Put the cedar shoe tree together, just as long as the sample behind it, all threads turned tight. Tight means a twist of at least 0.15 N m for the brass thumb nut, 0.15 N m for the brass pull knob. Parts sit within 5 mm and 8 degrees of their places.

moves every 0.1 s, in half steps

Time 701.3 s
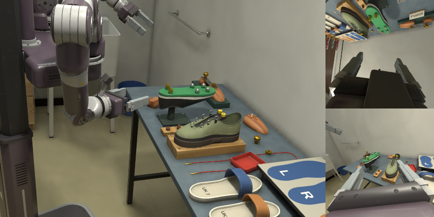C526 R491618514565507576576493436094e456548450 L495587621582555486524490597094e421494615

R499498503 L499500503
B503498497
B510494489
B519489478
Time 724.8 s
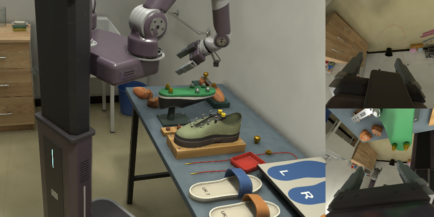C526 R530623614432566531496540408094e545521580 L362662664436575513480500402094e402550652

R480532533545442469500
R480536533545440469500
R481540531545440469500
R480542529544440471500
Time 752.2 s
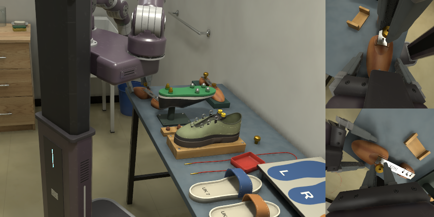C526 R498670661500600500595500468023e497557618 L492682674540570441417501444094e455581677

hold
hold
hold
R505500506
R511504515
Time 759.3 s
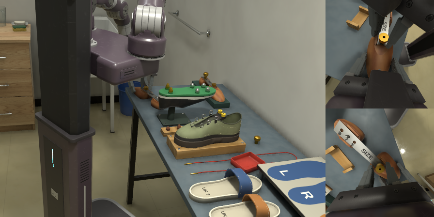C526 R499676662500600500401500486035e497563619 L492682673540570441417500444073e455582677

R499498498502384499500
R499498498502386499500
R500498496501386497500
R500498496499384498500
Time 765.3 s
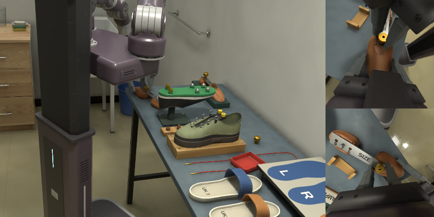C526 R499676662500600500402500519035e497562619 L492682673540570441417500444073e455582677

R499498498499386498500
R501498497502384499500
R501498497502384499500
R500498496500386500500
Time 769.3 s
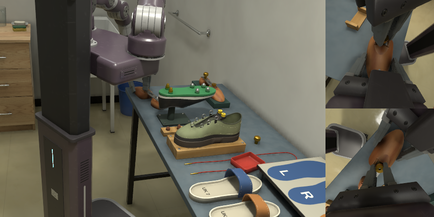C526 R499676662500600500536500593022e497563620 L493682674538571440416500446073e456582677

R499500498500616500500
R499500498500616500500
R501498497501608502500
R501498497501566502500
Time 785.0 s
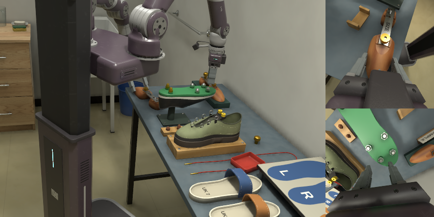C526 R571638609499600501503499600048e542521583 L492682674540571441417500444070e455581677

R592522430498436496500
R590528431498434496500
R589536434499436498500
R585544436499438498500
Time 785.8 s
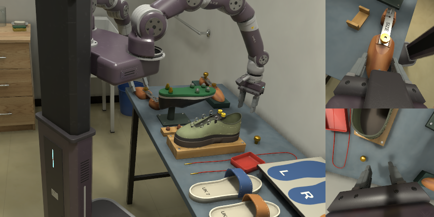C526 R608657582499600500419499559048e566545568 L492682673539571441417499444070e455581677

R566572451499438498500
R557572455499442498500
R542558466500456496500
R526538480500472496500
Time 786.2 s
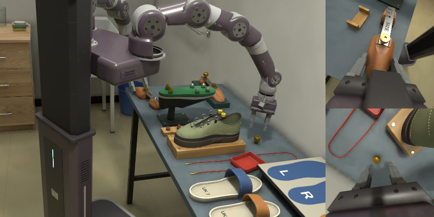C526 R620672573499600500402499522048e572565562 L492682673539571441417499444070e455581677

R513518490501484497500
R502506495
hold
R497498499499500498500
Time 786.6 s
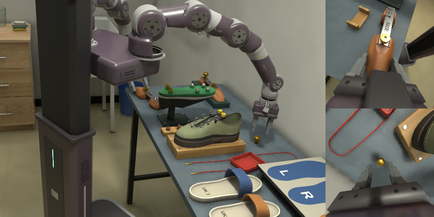C526 R622674571500600501401500515048e572569560 L492682673539571441417499444070e455581677

hold
hold
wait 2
R496498502
hold
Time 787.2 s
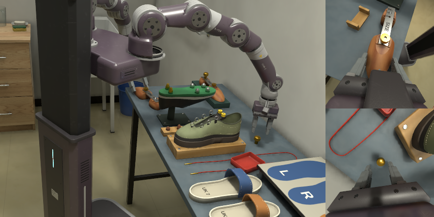C526 R621674572500600500401500515048e572568561 L492682673539571441417499444070e455581677

hold
hold
R495506498
R491516495
R490528493
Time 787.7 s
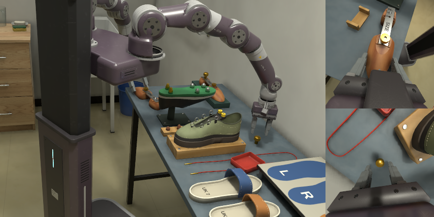C526 R621676571500600500401500515048e572570561 L492682673539571441417499444070e455581677

R493534494
R497528497
R497516499
R497506499
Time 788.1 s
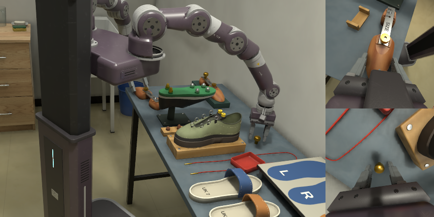C526 R620683571500600500401500515048e572576560 L492682673539571441417499444070e455581677

hold
hold
R500498500500500500460
R500498500500500500460
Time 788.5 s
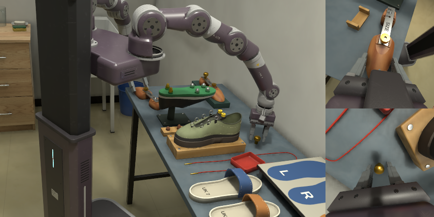C526 R620683571500600500401500515027e572576560 L492682673539571441417499444070e455581677

R497498499500500500473
hold
R497496499
R496490502
R495482509
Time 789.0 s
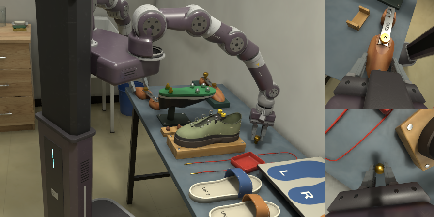C526 R620683571500600500401500515026e572575560 L492682673539571441417499444070e455581677

R489472529
R481464550
R474462575
R470466590
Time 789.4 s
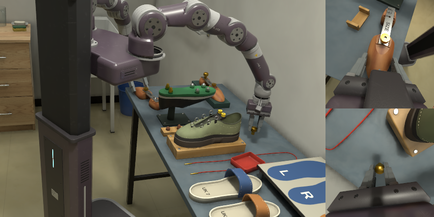C526 R617676582501600500401501515026e570568567 L492682673539571441417499444070e455581677

R467470598
R466474601
R465478599501496502500
R463480598501488502500
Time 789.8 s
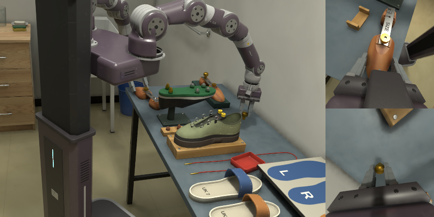C526 R610671604500600499401500513026e565565580 L492682673539570441417499444070e455581677

R455484595502472499500
R448484594502452499500
R440486586500436500500
R433490580500426500500
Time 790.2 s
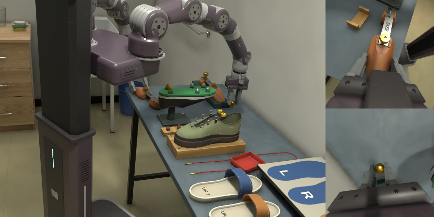C526 R599668624501600499402500479026e557564592 L492682673539570441417499444070e455581677

R423492572502420499500
R416494562501420502500
R409496552501420502500
R401498542500418500500
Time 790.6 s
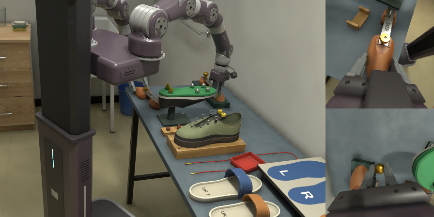C526 R583667638500600500427500432026e547560602 L492682673539570441417499444070e455581677

R399496530500420500500
R394498519500420500500
R394498508500420500500
R394498497500420500500
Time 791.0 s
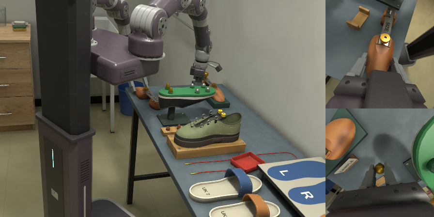C526 R561667644501600500481500402026e535553608 L492682673540570441417499444070e455581677

R393498491501420502500
R392498485499420503500
R393500480498420501500
R396500479500422500500
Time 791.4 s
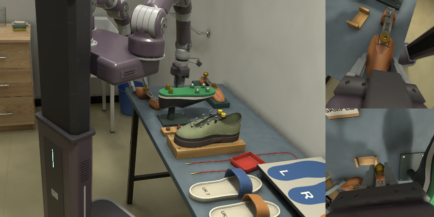C526 R534667642501600500548500413026e521547611 L492682673540570441417499444070e455581677

R399498480500422500500
R409498482498430501500
R430498485499448503500
R458500490501468502500
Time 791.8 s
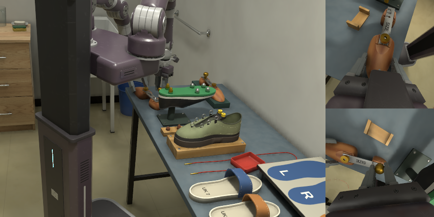C526 R514667639501600500586499448026e509544612 L492682673540570441417499444070e455581677

R482500495501484502500
hold
R501498497
hold
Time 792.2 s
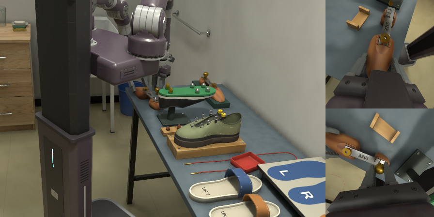C526 R512667638500600500589500455026e507544612 L492682673540570441417499444070e455581677

hold
hold
hold
hold
R503498497
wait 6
R495506498
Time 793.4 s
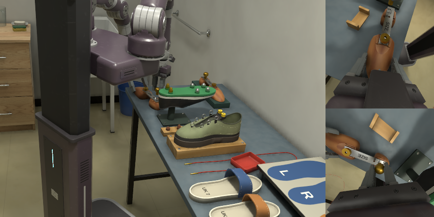C526 R512667638500600500589500454026e508544612 L492682673540570441417499444070e455581677

R490514498
R492512497
R496506495
R498504495
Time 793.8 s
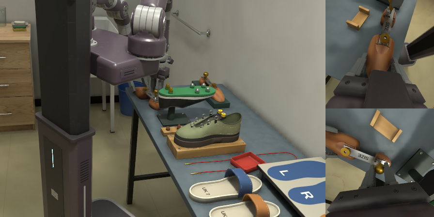C526 R511669638500600500589500454026e507546613 L492682673540570441417499444070e455581677

R498504495
R498504495
R498504496
R500504496
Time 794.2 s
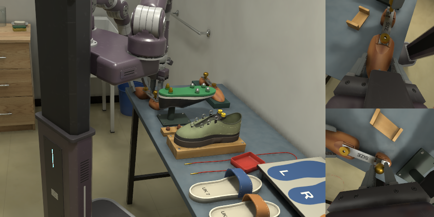C526 R510670638500600500589500454026e506547613 L492682673539570441417499444070e455581677

R501504497
hold
hold
hold
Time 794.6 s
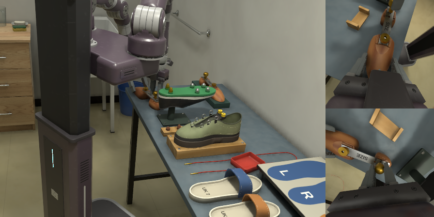C526 R511671637500600500589500454026e507548613 L492682673539570441417499444070e455581677

R499502498 L501500497502500499510
R499506498500508500500 L501500497502500499503
R501504497500546500500
R500504496503586501500
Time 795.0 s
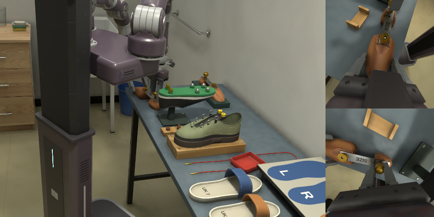C526 R511672638500600500575500434026e506549613 L492682673540571441417500444073e455581677

R501504497501602502500
R501504497501606502500
R501504497501608502500
R499504498501608502500e499508494 Le499502498
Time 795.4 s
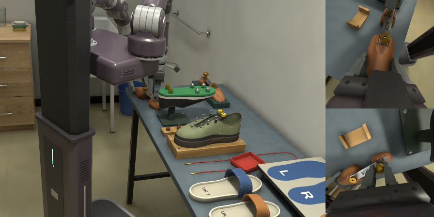C526 R511672638500600499505499400026e507549614 L492682673540571441417500444073e455581677

R499504498501608502500
R501504497503608501500
R501504497503608501500
R501504497500606500500
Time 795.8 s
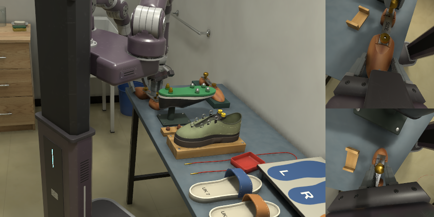C526 R511672638500600500430500428026e506549613 L492682673540571441417500444073e455582677

R501504497500608500500
R501504497501608502500
R501504497501608502500
R501504497500606500500
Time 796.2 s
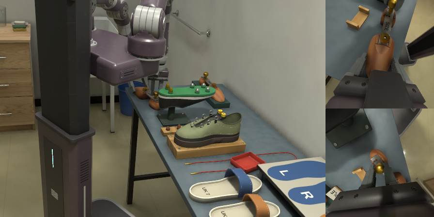C526 R511672638500600500400500492026e507549613 L492682673540571441417500444073e455582677

R500504496500606500500
R500504496501608502500
R500504496501608502500
R500504496501608502500
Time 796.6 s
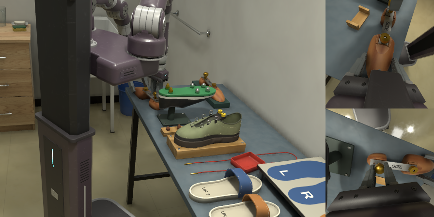C526 R511672638500600500432500574026e506549613 L492682673540571441417500444073e455582677

R500504496501610502500
R500504496501608502500
R500504496501606502500
R500504496503608501500
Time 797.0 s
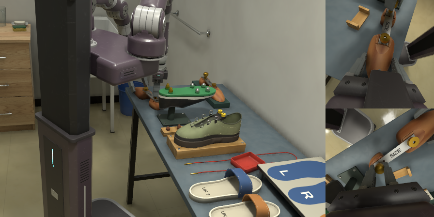C526 R511672638500600499508501600026e506549613 L492682673540571441417500444073e455582677

R500504496503608501500
R500504496501606502500
R500504496501608502500
R499504494500608500500
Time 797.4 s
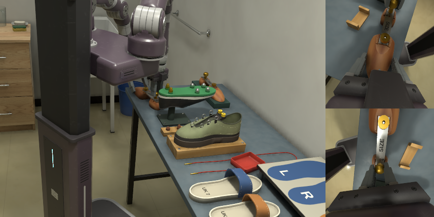C526 R511672638500600500578500562026e507549613 L492682673540571441417500444073e455582677

R499504494500608500500
R500504496500600500500
R500504496500564500500
hold
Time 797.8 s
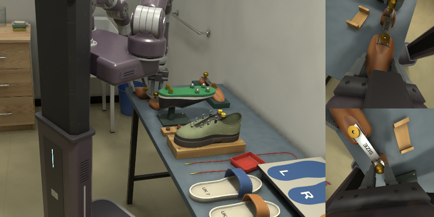C526 R511672638500600500600500510026e507549613 L492682673540571441417500444073e455581677

R498504495500504500500
hold
R500504496500492500512
R500504496500450500500
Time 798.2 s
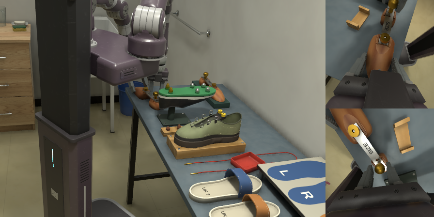C526 R511673637500600500598500517038e506549613 L492682673540571441417500444073e455582677

R499500498500408500500
R499496498500390500500
R500498496500382500500
R500498496502384499500
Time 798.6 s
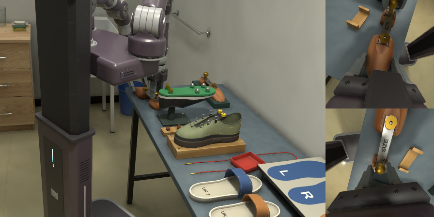C526 R511673637500600500561500579038e506549613 L492682673540571441417500444073e455581677

R499498498502384499500
R499498498499384498500
R501498497499386498500
R501498497500384500500
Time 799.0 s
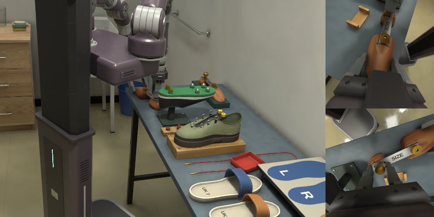C526 R511672637500600500466500594038e506549613 L492682673540571441417500444073e455581677

R501498497500384500500
R501500497499384498500
R499498498499384498500
R499498498500384500500
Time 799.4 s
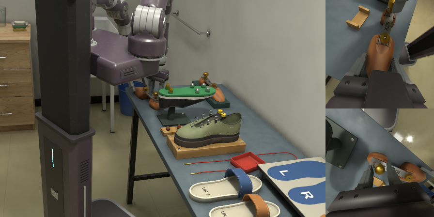C526 R510672638500600500406500533038e506549613 L492682673540571441417500444073e455581677

R501498497500384500500
R501498497502384499500
R501498497502384499500
R500498496499384498500
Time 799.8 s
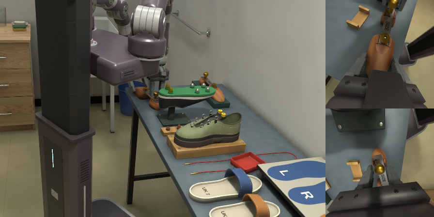C526 R511672637500600500416500446038e507549613 L492682673540571441417500444073e455581677

R499498498499386498500
R499498498502384499500
R501500497502384499500
R501500497501384497500
